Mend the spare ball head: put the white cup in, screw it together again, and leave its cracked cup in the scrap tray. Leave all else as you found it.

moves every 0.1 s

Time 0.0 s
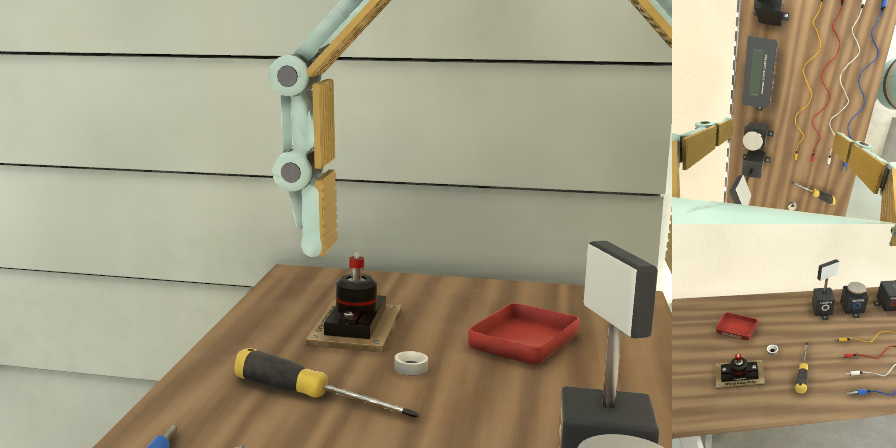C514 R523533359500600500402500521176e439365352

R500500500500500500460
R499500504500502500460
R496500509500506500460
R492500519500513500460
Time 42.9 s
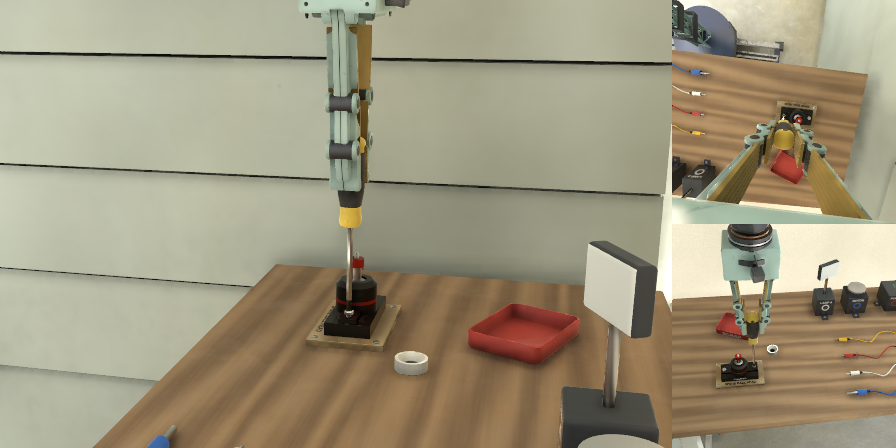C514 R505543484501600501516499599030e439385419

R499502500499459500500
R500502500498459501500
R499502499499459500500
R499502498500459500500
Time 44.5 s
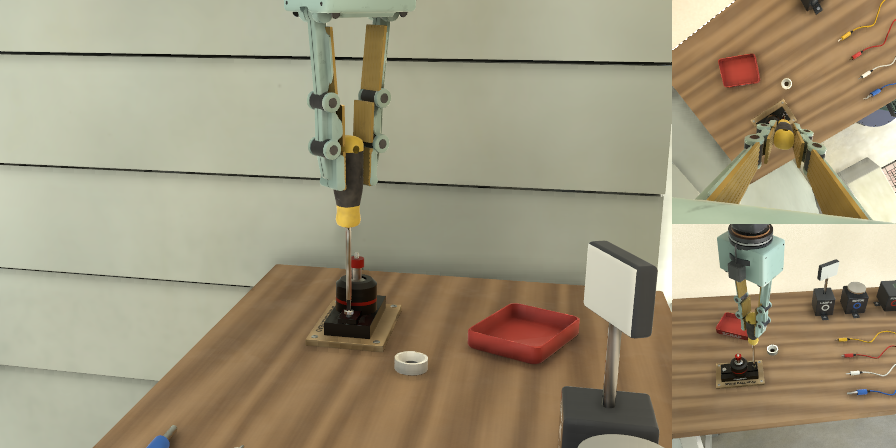C514 R505543484500600501420501440030e439385419

R501502500499459500500
R501502500499459499500
R501500499499470499500
R501496499500486499500
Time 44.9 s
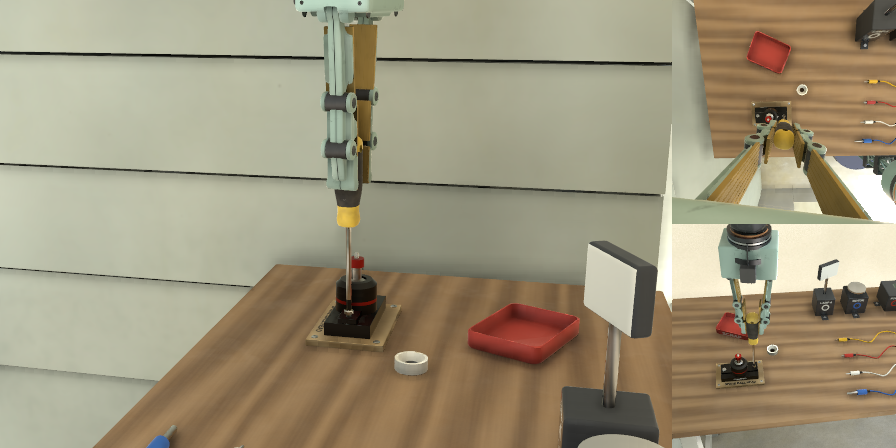C514 R505543484499600501465500406030e440385419

R500494499500507499500
R500495500499527500500
R500500501499538500500
R500501500499540500500
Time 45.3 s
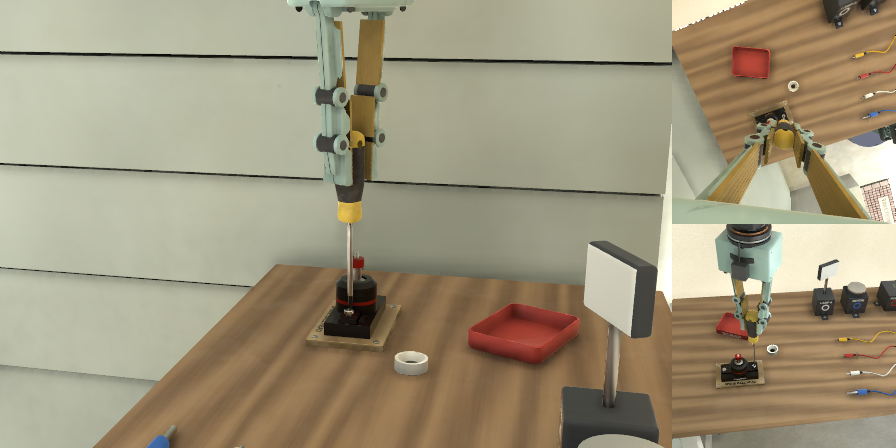C514 R505542484500600500436500423030e439384419

R499499500500540500500
R500499500501540500500
R500500500500540500500
R499500500500540500500
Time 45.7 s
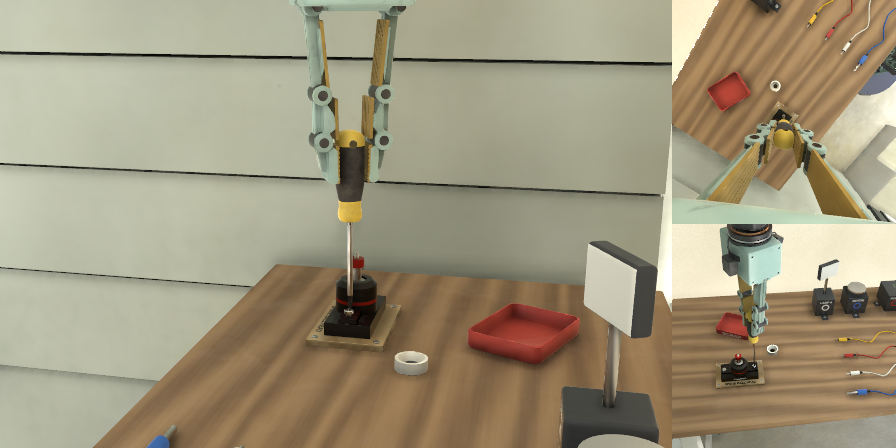C514 R505542484500600500403500474030e439384419

R499500500500540500500
R500500500500540500500
R500500500500540501500
R500500500500540501500
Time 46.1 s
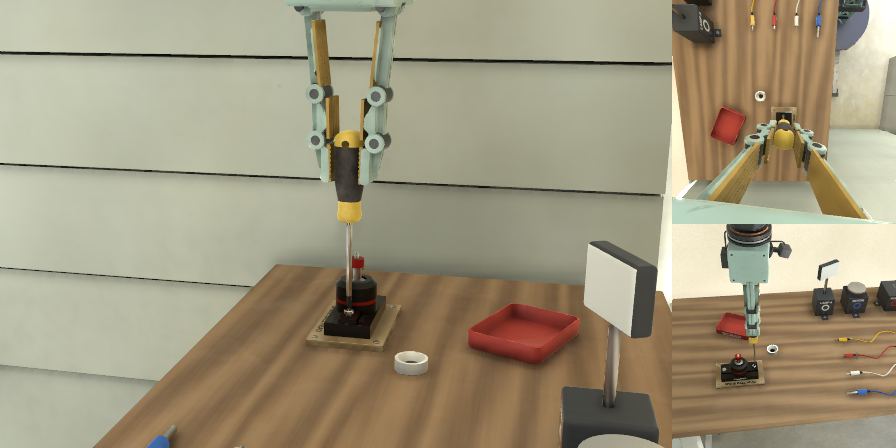C514 R505542484500600500409500541030e439384419

R500500500500540500500
R499500501500540500500
R499500501500540500500
R500499500500540500500
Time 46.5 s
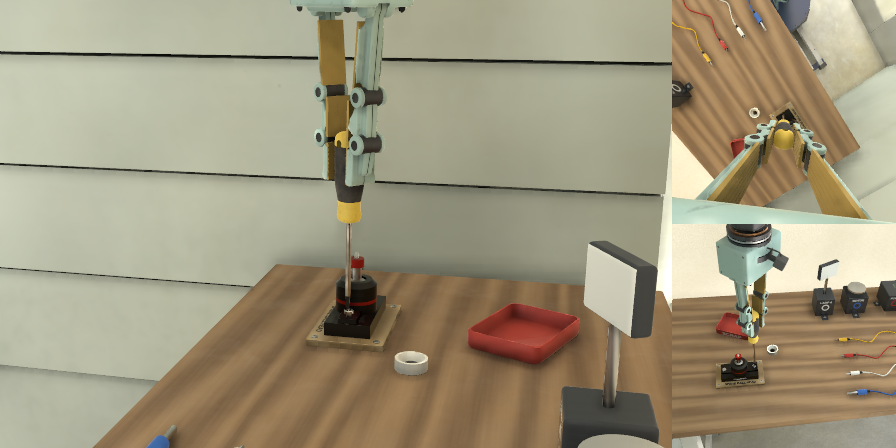C514 R505542484500600500442500582030e439384419

R500499500500541500500
R500500500500541500500
R500500500500540500500
R500500500500539500500
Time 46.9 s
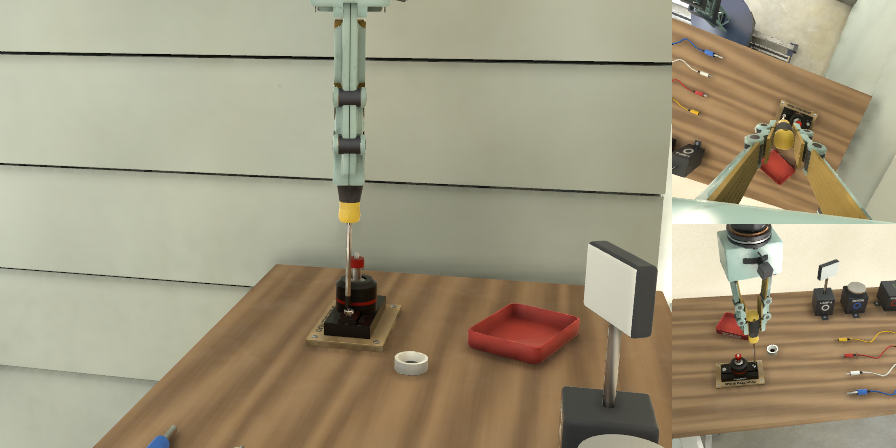C514 R505542484500600500508500600030e439384419

R500499501500540500500
R501500501500540500500
R501500500500540500500
R500500500500540500500
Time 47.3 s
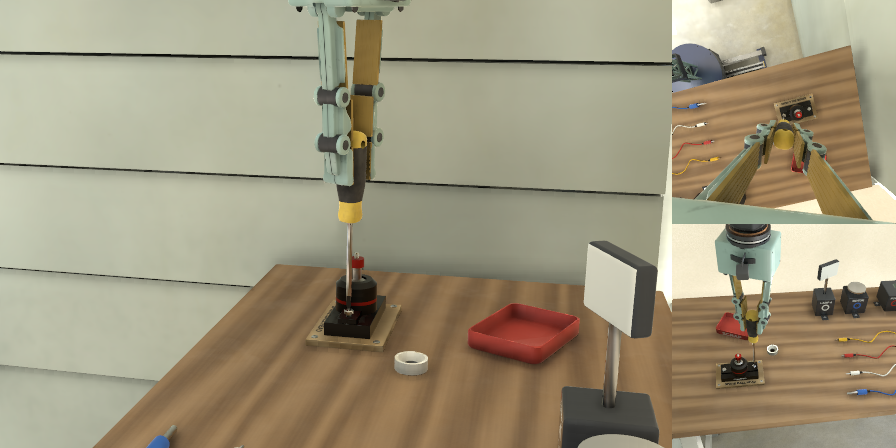C514 R505542484500600500557500582030e439385419

R500499500500541500500
R500500500500540500500
R500500500500540500500
R500500500500540500500
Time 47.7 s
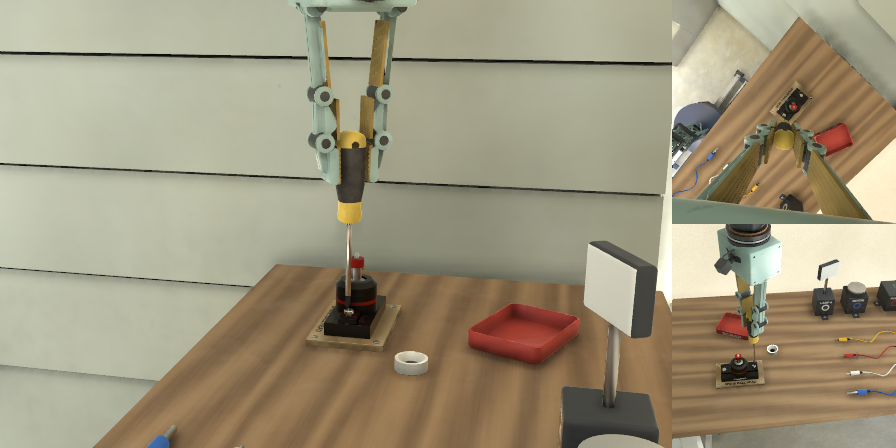C514 R505542484500600500596500527030e439385419

R500499500500540500500
R501500500500540500500
R501500500500539500500
R500503500500527500500
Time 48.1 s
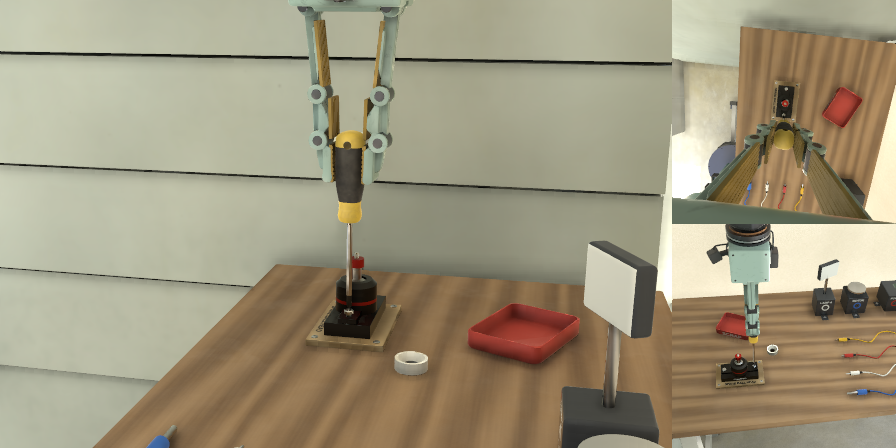C514 R505542484500600500595500470030e439385419

R500506500
R500505500
R500502500500500500500
hold
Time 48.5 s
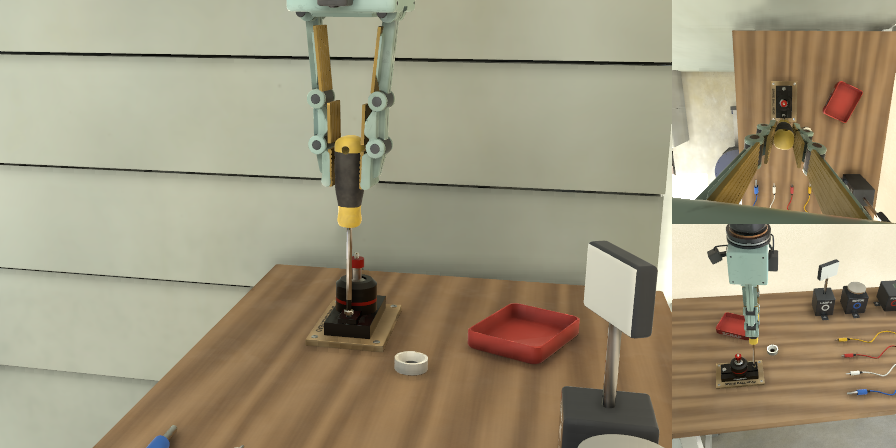C514 R505543484500600500594500466030e440385419

hold
R500502500500483500500
R499502500500466500500
R499502500500459500500
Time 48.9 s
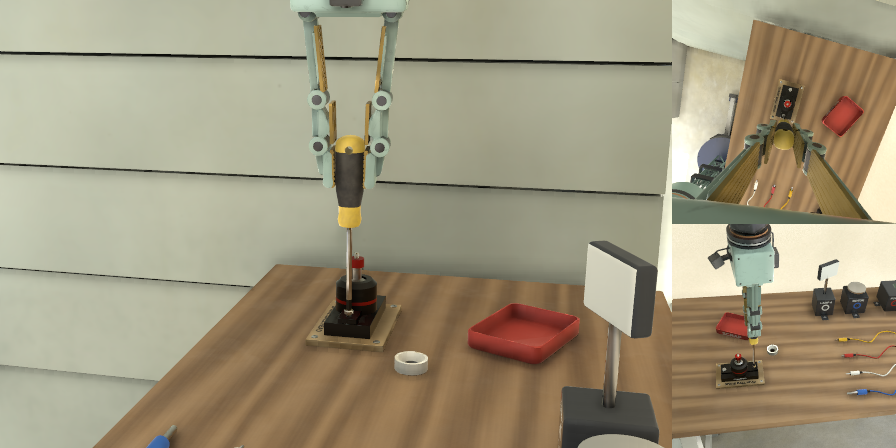C514 R505543484500600500599500489030e439385419

R499502500500459500500
R500502500500459500500
R500502500500459500500
R500502500499459500500
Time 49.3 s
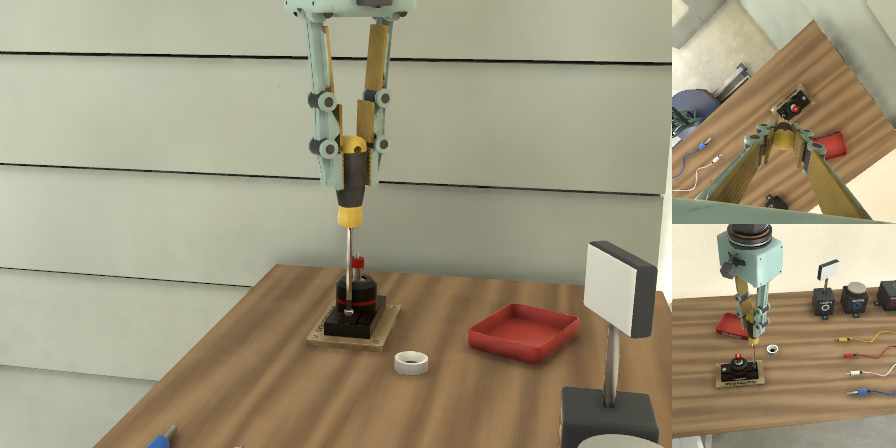C514 R505543484500600501584499554030e439385419

R499502500499459500500
R499502500499458500500
R499502499500458500500
R500502499499459501500
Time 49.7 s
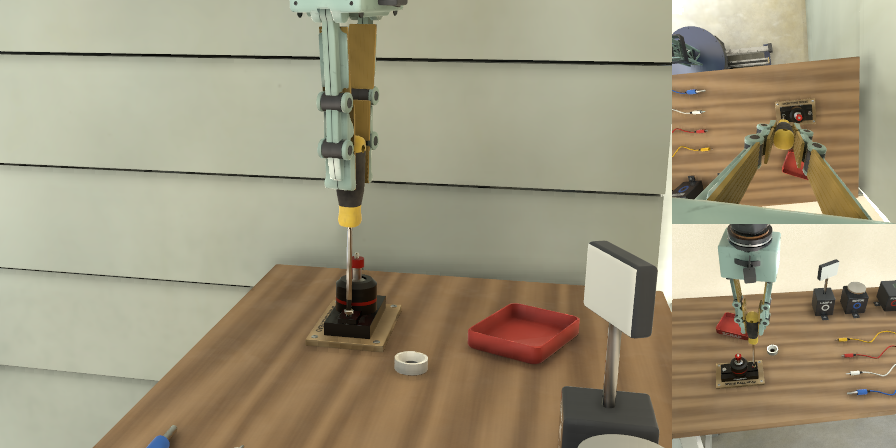C514 R505543484501600501537499593030e439384419

R500502499499459501500
R499502500499459500500
R499502499499459500500
R500502499499459500500
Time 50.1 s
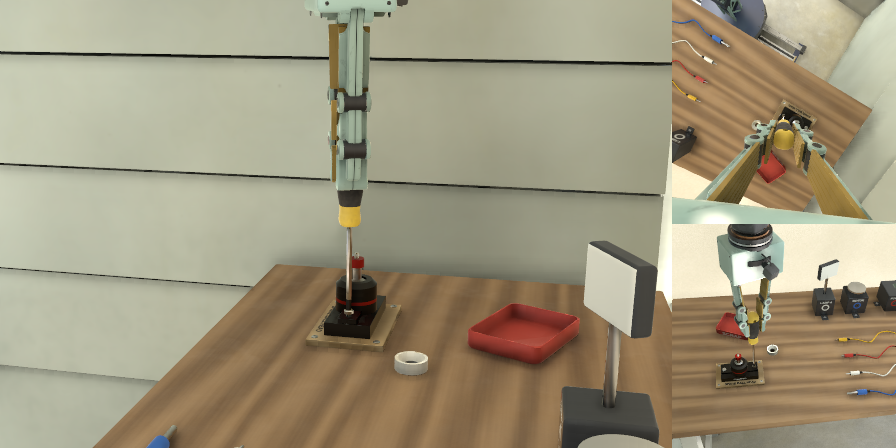C514 R505543484501600501477499597030e439385419

R500502499499459500500
R500502499499459500500
R500502499499459500500
R500502499499459500500
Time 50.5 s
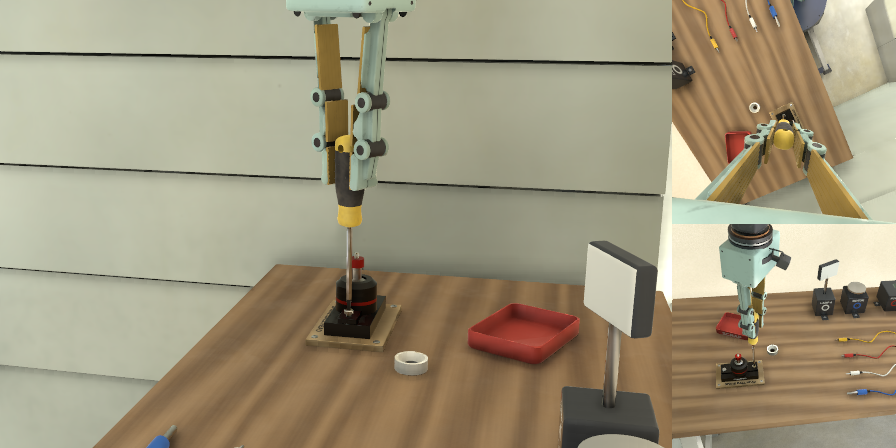C514 R505543484500600501425499566030e439384419

R500502499499460500500
R500502499499460500500
R501502499499459500500
R500502499499459500500
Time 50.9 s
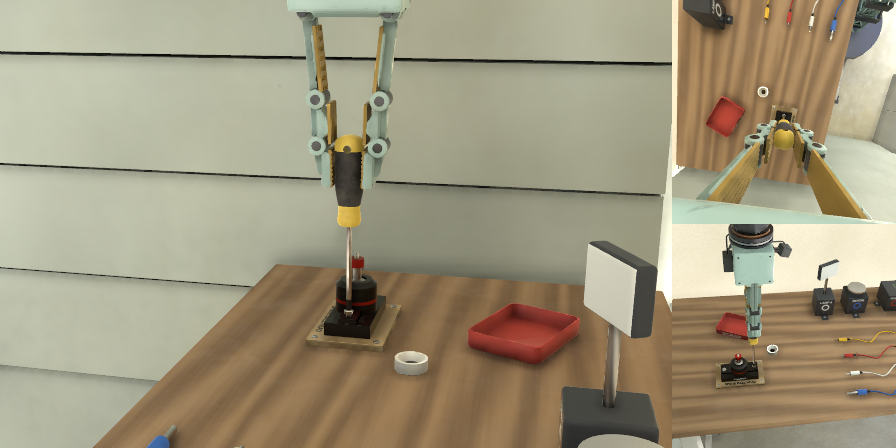C514 R505543484500600501402500519030e439385419

R501502500499459500500
R501502499499459499500
R501502499499459499500
R500502499499460499500
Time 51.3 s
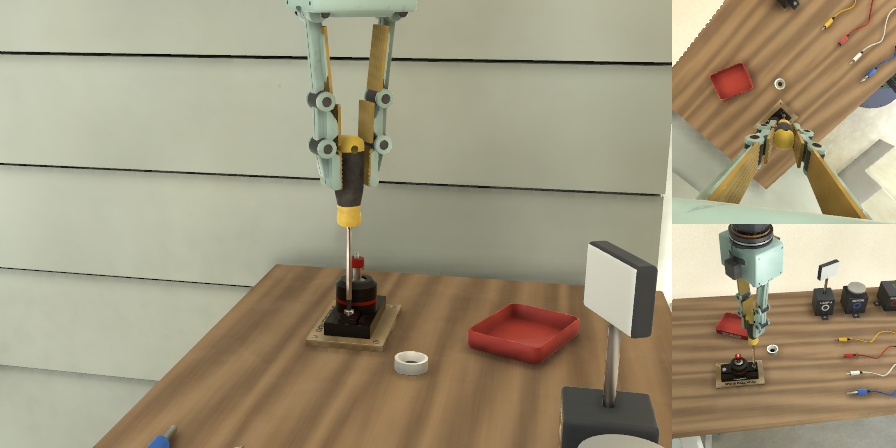C514 R505543484500600501412500452030e439385419

R501502500499459500500
R501502500499459499500
R501502500499459499500
R500502500499465499500
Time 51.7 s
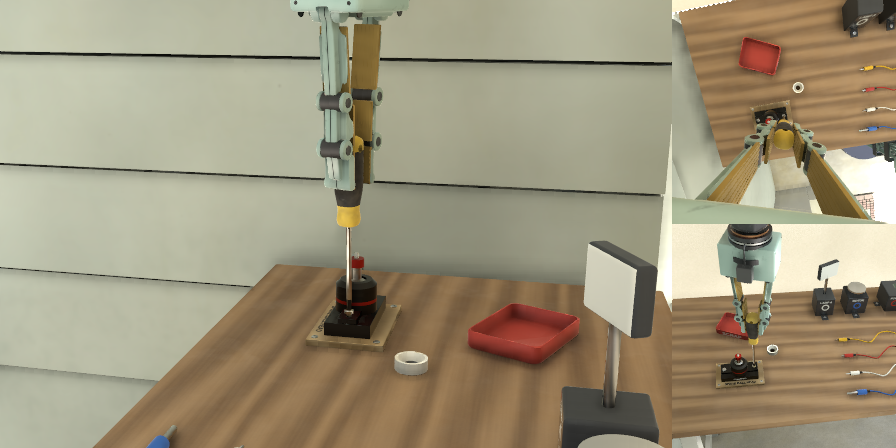C514 R505543484500600501455501411030e440385419

R501502500499480500500
hold
hold
R500502499500500499500
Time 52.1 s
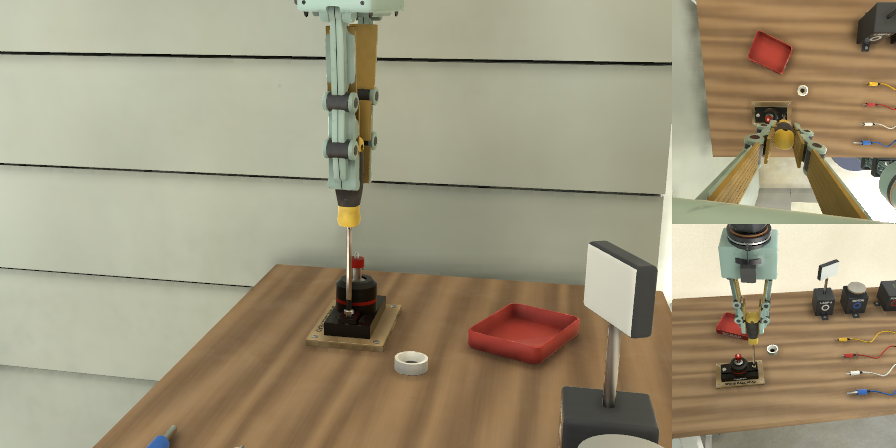C514 R505543484499600500465500406030e440385419

hold
hold
R501498500
R501494500499503500500
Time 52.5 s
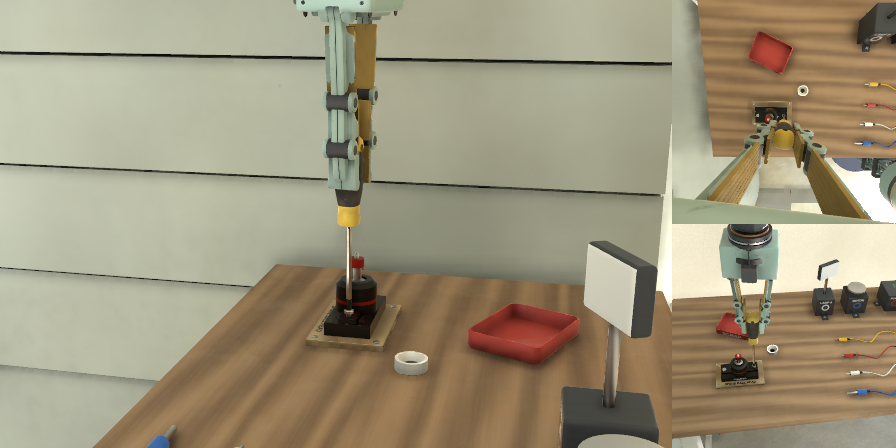C514 R505543484500600501465500406030e440385419

R500488500499511500500
R500484500499520500500
R500483500500530500500
R500483500500538500500
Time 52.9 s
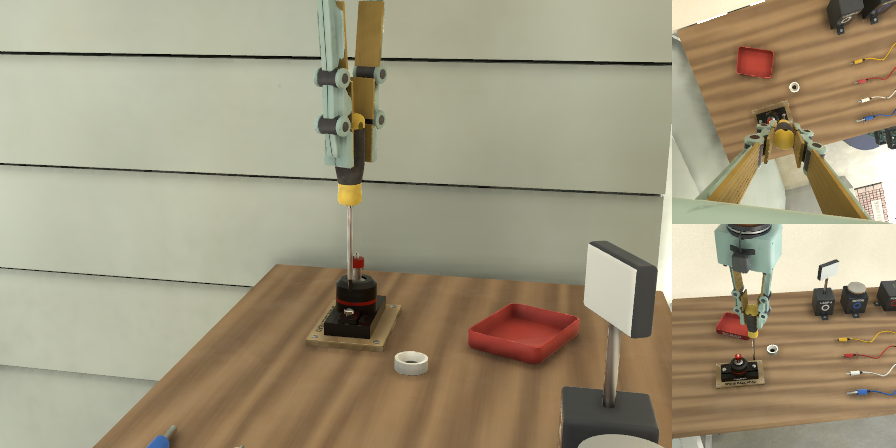C514 R505536484500600500434500425030e437383417

R500484502500540500500
R500485505500540500500
R501487507500540500500
R502488508500540500500
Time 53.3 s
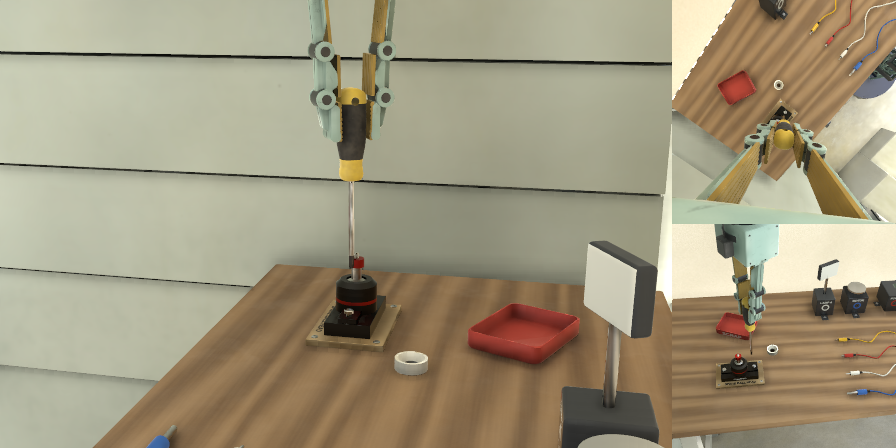C514 R506530486500600500403500477030e435381416

R502488509500540500500
R502488510500539500500
R502489510500539500500
R502492511500540500500
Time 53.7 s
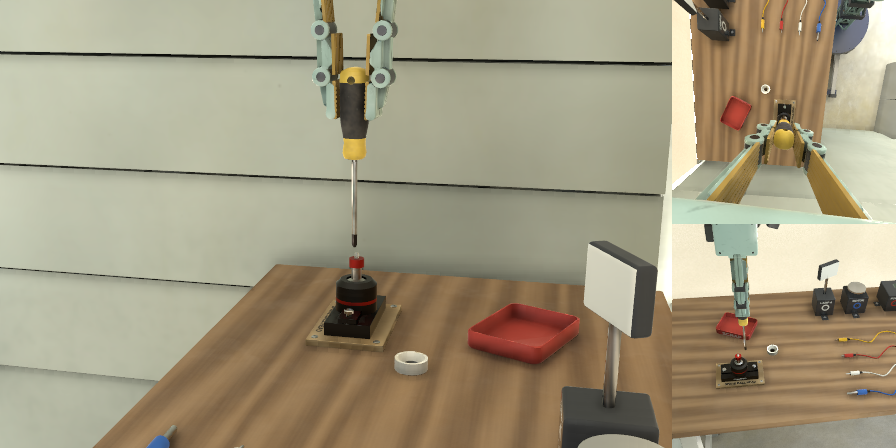C514 R506525490500600500404501528030e435381417

R503495512501540500500
R503498514501540500500
R503499515501540500500
R503502515500540500500
